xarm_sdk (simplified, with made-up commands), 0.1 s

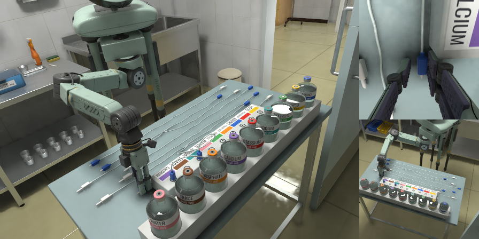R 800 -93 23, 14 -2 -99, 90 43 12, 26. Base. Camera 1464 -99 666, -82 21 -53, 31 94 -12
arm.set_servo_cartesian([799.9, -92.8, 23.0, 173.2, 4.6, 115.0])
arm.set_gripper_position(184)
base.move(0.0, 0.0, 0.0)

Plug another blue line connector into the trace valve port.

arm.set_servo_cartesian([785.5, -100.1, 23.1, 173.2, 4.6, 114.9])
